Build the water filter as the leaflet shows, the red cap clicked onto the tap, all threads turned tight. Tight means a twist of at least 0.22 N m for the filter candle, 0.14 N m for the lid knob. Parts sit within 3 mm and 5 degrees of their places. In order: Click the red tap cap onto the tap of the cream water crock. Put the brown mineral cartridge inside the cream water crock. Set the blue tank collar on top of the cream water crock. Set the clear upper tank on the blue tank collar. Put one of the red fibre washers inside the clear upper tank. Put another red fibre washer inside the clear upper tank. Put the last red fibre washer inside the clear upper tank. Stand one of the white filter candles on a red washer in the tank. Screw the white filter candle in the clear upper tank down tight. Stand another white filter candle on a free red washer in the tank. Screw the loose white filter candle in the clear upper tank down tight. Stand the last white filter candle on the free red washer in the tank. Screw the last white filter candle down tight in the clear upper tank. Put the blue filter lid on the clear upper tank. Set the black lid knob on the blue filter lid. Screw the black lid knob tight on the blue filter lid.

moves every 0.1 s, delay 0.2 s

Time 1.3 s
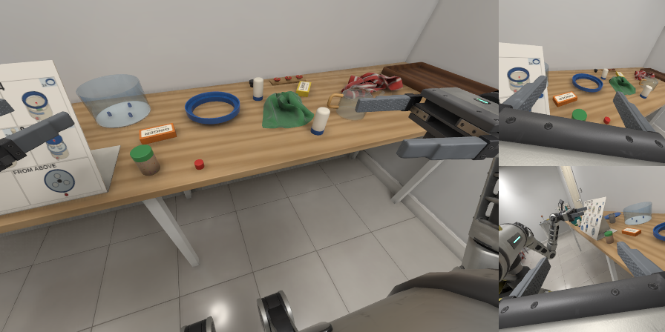C547 R544536303400507502503510599110e595591260 L419538315526507596596503474110e407593220

hold
R500498500 L500498500
R500494500e500494500 L500494500e500494500
R500489500e499488499 L500488500e501488499
R500483500e499482499 L500483500e501482499
R500478500e501479501 L500479500e499479500
R500474500e503477503 L500474500e497477504
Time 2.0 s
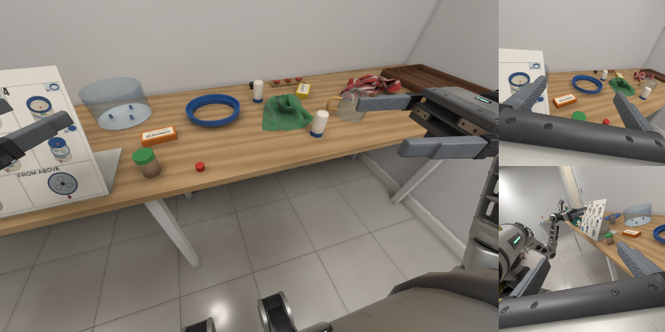C547 R544536303400507502503510599110e595592260 L419537315526507596596504474110e406594221

R500475500e502477503 L500475500e497477504
R500478500e501479501 L500478500e499479501
R500480500e500480500 L500480500e500480500
R500481500e499481499 L500481500e501481499
R500481500e499480499 L500481500e501480499
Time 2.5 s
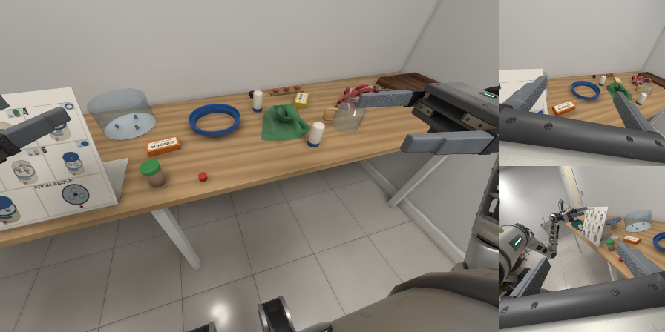C547 R544534303400507502503510599110e596590261 L418536315526507596596503474110e405592222

R500480500e500480499 L500480500e500480499
R500479500e500480500 L500479500e500479500
R500479500e500479500 L501479500e500479500
R500480500e500480500 L500480500e501480499
R500481500e499480499 L500481500e501480499
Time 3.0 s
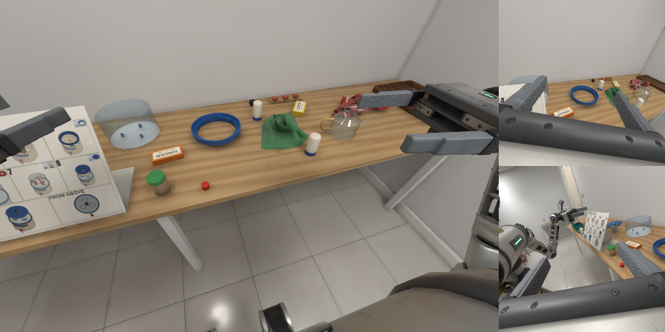C547 R544534303400507502503510599110e596590261 L418536315526507596596503474110e405592222

R500480500e499480499 L500480500e501480499
R500479500e500479500 L500479500e500479500
R500479500e500479500 L500479500e500479500
R500480500e499480499 L500480500e501480499
R500484500e497482497 L500484500e503481497
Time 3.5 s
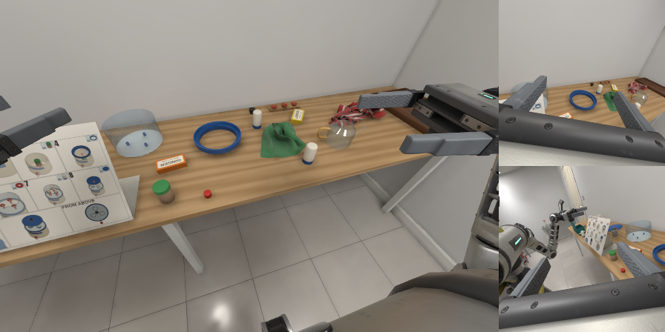C547 R544535303400507502503510599110e595591261 L419536315526507596596504474110e406593221

R500489500e497486496 L500489500e504486496
hold
R500499500 L500499500
hold
hold
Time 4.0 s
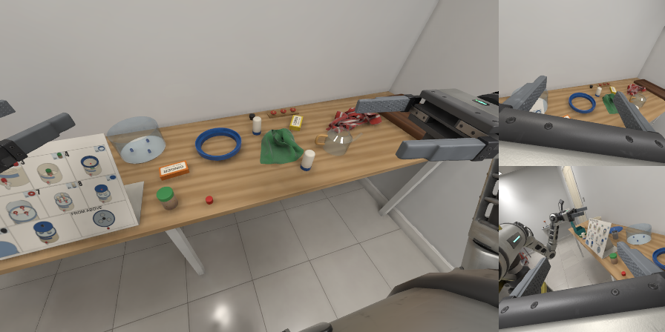C547 R544537303400507502503510599110e594591260 L419538315526507596596503474110e407593220

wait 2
L501499501
L506498503500503501500
L513497505499506502500e488491505
L518496508497508504500e480485508
L523497509496510505500e476480511
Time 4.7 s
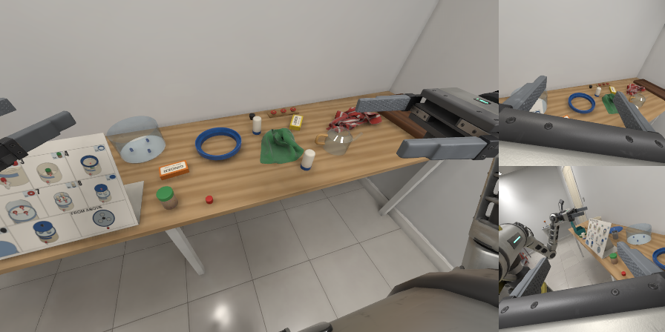C547 R544536303400507502503510599110e595591260 L420538316528507596596504472110e406593221

L526499509495512506500e473475511
L525503509493512508500e470469511
L520508508490511509500e468463509
L513513506488509509500e469459505
L504516504486506509500e471456502
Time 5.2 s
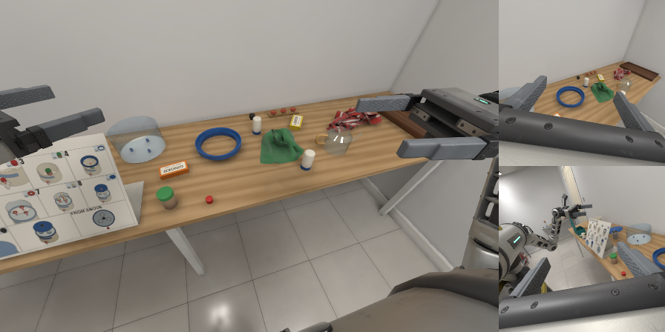C547 R544536303400507502503510599110e595591260 L432537320544519588588511453110e393581227

L493519502485502508500e474455496
L481520500485498507500e477455489
L472519498485495506500e481457485
L465517495486493504500e486461482
L462514493488491502500e490466479
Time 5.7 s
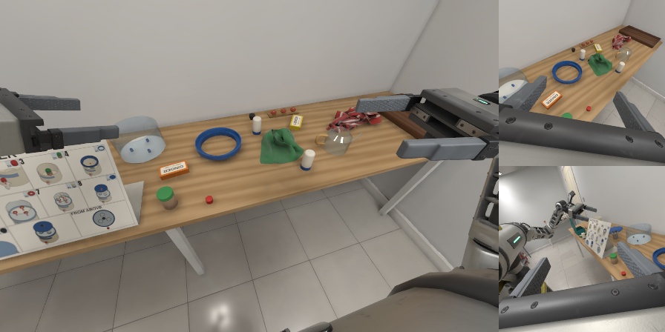C547 R544536303400507502503510599110e595591260 L432546322545548575582510444110e378557226

L461511491490490501500e494471480
L464508491491490501500e496478482
L470506491493491500500e498484485
L478504493496493499500e499488487
L487502496498496499500e500494493
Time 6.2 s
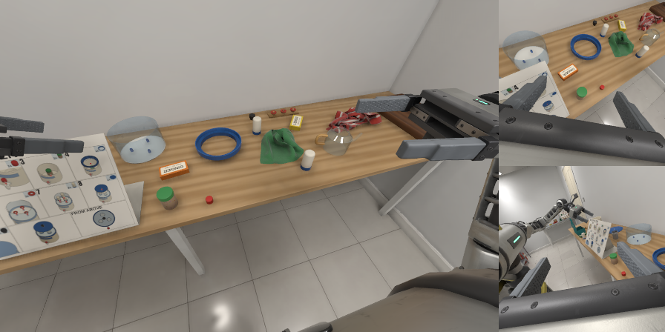C547 R544537303400507502503510599110e595591260 L413553319532564569589503455110e373540216

L495501498e500497497
hold
L500499500
hold
hold
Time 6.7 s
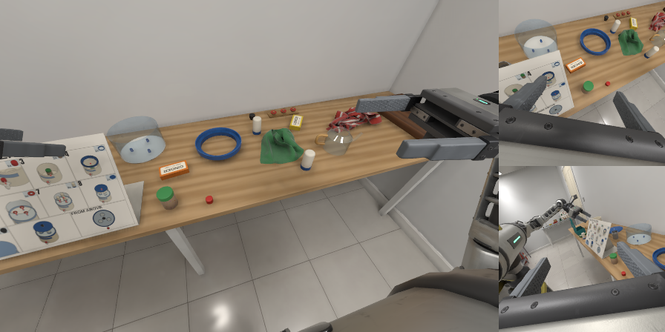C547 R544536303400507502503510599110e595591260 L405555317527568568593500463110e372536211

R499500500
R497499502
R494498504500499499500
R491497507499498498500
R488496509499498498500e504493516
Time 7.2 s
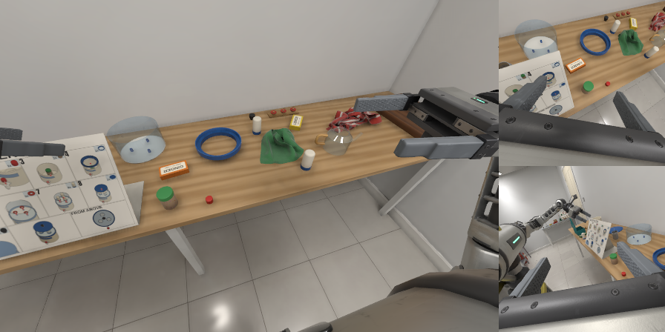C547 R544536304400507502503510599110e595591260 L405555317527568568593500463110e372536212

R485495510499498497500e503492519
R482495512498497496500e505489522 L500500500
R479496513498497495500e506486523
R476497514498499494500
R475498515499500492500
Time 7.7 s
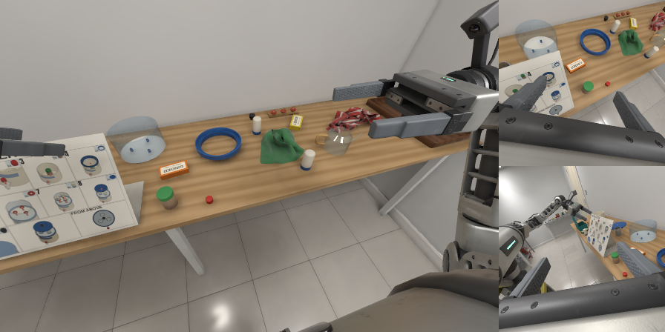C547 R536534309401512497499513599110e597586269 L405555317527568568593500463110e372536212

R475500516499500491500
R476502517498502491500
R477505518498504490500e509473521
R479508520499505488500e511470519
R483511522500506488500e512469515
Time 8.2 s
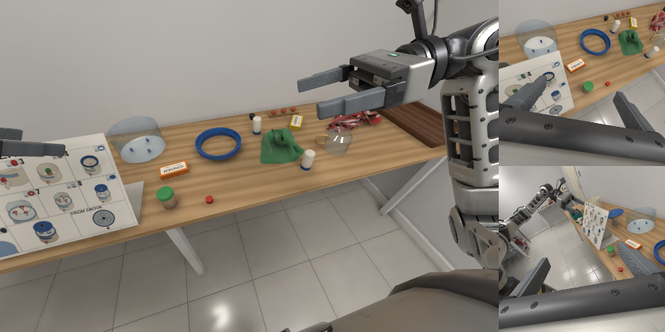C547 R521534318404529496501516599110e601575282 L405555317527568568593500463110e372536212

R488513523500508488500e512469511
R494515524500510488500e512469508
R499516526501511489500e512470504
R505517528502512490500e511472501
R510517527502512490500e512472498
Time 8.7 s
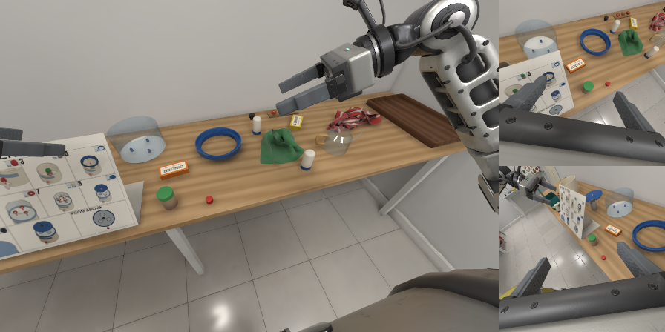C547 R515541330414550509519515597110e607558290 L405555317527568568593500463110e372536212

R514516526501512491500e512473496
R518514526501512492500e511476494
R520513524502512493500e509481493
R521511521502511494500e508485492
R520509517502510495500e506487493
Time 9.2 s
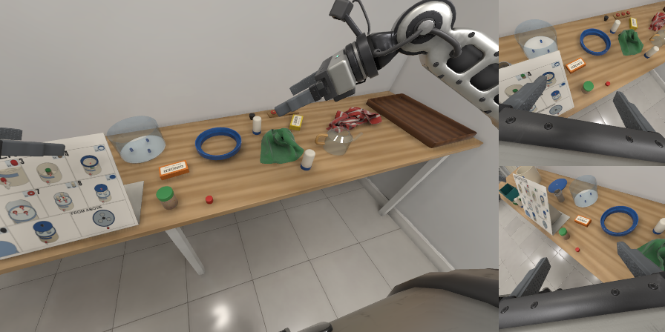C547 R522550345428564528542507590110e613544289 L405555317527568568593500463110e372536212

R518508514502508496500e506488493
R516507511501506497500e505490494
R513504509501505498500
R508502506501504499500
R504501503500502499500
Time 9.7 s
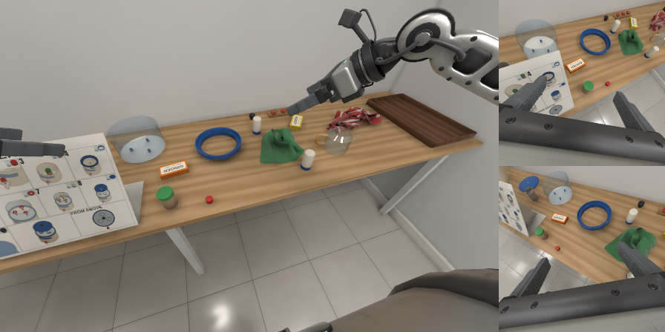C547 R531554353438568540555501583110e617537285 L405555317527568568593500463110e372536212

hold
hold
hold
L505497505499498500497
L511497511498496500489
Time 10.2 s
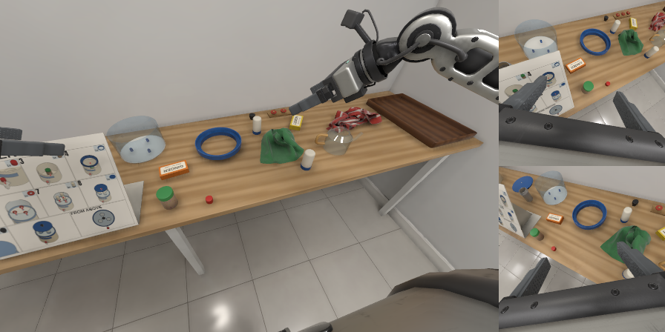C547 R533554355441568542558500581110e618536285 L405554317527568568593500463110e372536212

L520508520499495499500
L527522527500494497492
L531528530500494496500
L531529530500494497493
L529531528499494498500
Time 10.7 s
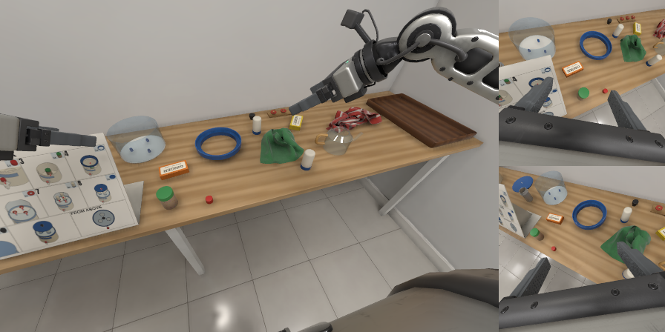C547 R533554354441568542558500581110e618536285 L415560326523568569596496471091e373541223

L526534525497493498496
L522540520493493499500
L517545516490493501500e517515529
L511548510488494502500
L506549504485494503500
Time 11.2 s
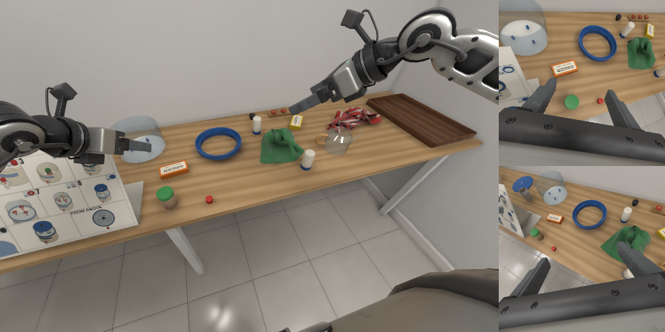C547 R533554354441568542558500581110e618536285 L429579340517573566598492484080e381553242

L502549499484494504500
L499547497484495504497
L498546496483495504500
L499544496484495504500
L499537496486496504500
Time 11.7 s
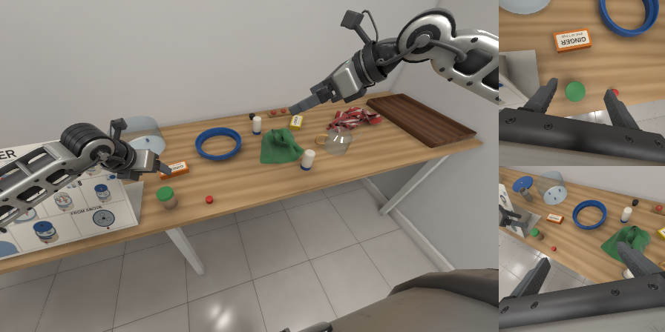C547 R533555354441568542558500581110e618536285 L431606341506590544600495496077e390560254

L499528496489497503500
L499515498
hold
L500500500500500500500
hold
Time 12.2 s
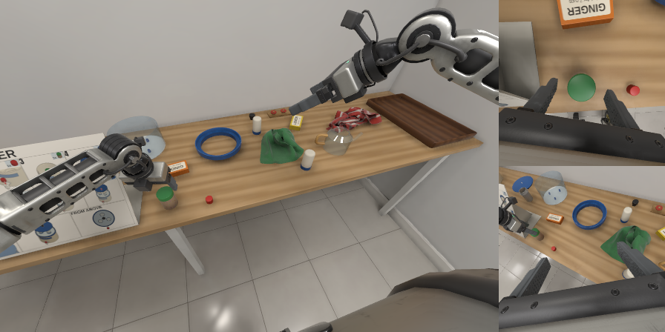C547 R533555354441568542558500581110e618536284 L431621339499597526600500503077e398564261

L500501500
L501510501
L501519501
L501520500
L500517500
L501515500
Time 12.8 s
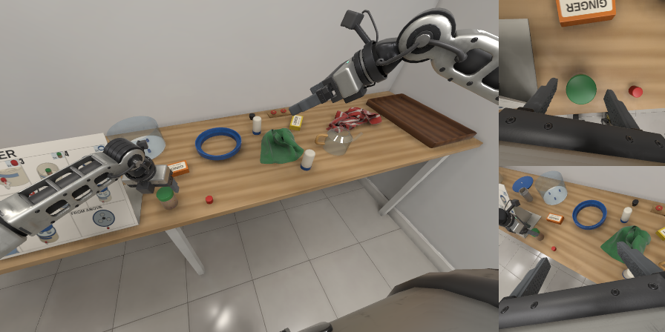C547 R533555354441568542558500581110e618536285 L431624340499597526600500503077e399566261

L500513500
L500508500
hold
hold
hold
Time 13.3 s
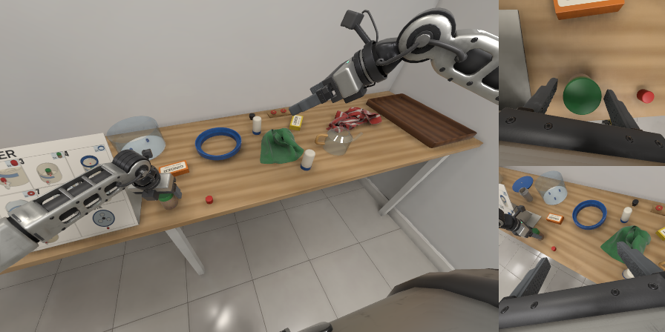C547 R533555354441568542558500581110e618536285 L431633340499597526600500503077e401568261

L500500500500500500460
L500500500500500500460
L500500500500500500460
L500500500500500500490
L500500500500500500490
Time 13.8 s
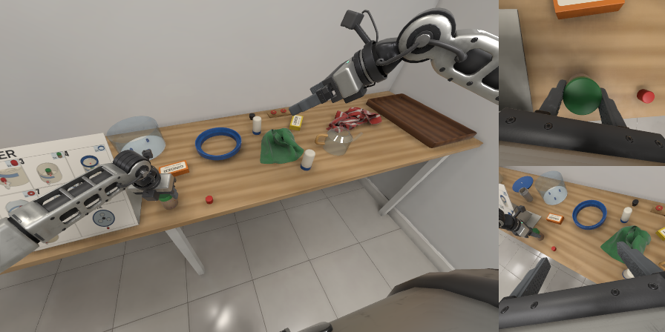C547 R533555354441568542558500581110e618536285 L431633340499597526600500502051e401568261

L500500500500500500490
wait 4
R493500499500498501497 L500485501502502500500
R485503497501496501490 L501469502504504499500
R475517495501496501500 L502455504508508498500
R466533494501495501493 L503447504512511497500
R462540493500495501500 L503443504513513497500
R462540493500495500493 L503442505513513497500
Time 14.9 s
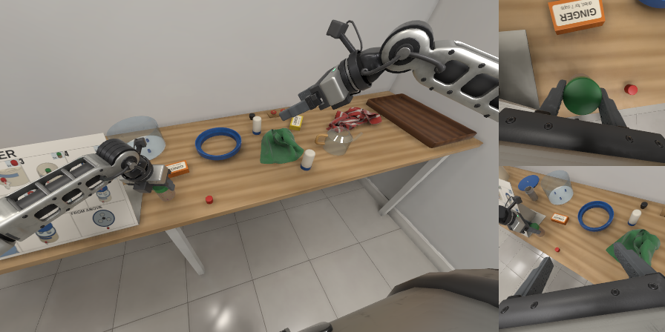C547 R525560353437567540554500584093e616539287 L432619341504594534600498493051e397565259

R463540493501495500500 L504443504513513496500
R463540493501495501494 L504443504513513496500
R463540493500494501500 L504443504513513497500
R463540493500494501493e476524512 L504442504513513497500
R463541493501495501500e474523511 L504443504513513496500
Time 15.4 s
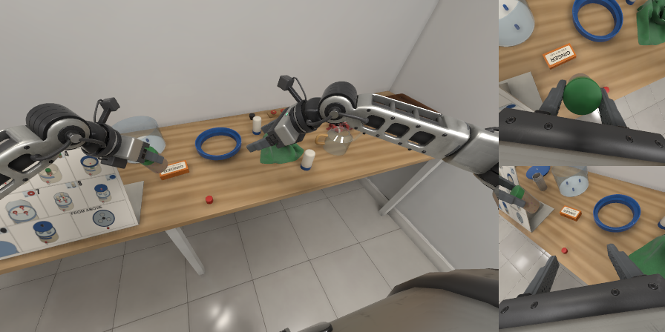C547 R504582349433566534545500589080e605552296 L434587343521582554595497468051e387556252

R463540493501495501493 L505448504513513496500
R463540493500495501500 L511473509510511497500
R464540493500495501493 L514500513507509497500
R463540494500495501500 L510508510
R463540493501495501493 L503503503
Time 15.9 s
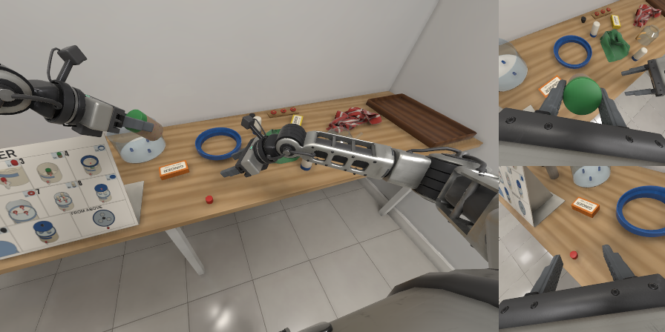C547 R483604346429565527535500594059e590565302 L438565346539568563585500447051e384550251

R464540493501495501500
R468541493500495501500
R480538496500496501500
R492531499501497500500
R499518500501498500500
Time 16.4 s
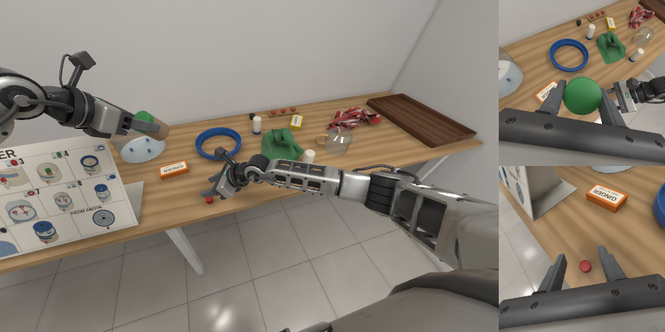C547 R464627342425563520526501597052e571577302 L440566348541566563584500445051e385552252

hold
hold
hold
R500509500
R500517499
